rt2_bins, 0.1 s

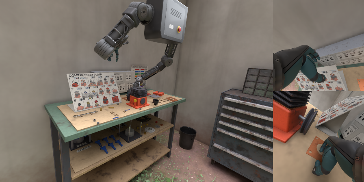R 338 -20 4, -2 0 -100, 18 98 0, 20, tips 17 22 106, 17 71 106, 6 43 74, -10 40 66. L 396 179 393, 0 0 -100, -94 -35 0, 58, tips 15 -10 125, 23 -83 125, 6 -83 126, -10 -40 66. Base. Camera -636 908 425, 68 -70 -24, -70 -71 6

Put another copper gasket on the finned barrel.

0 128 128 128 128 128 128 201 128 128 128 128 128 129 128 128 128 128 128 128 128 128 128 128 128 128 100 128 128 128 128 128 128 128 128 128 128 128 128 128 128 128
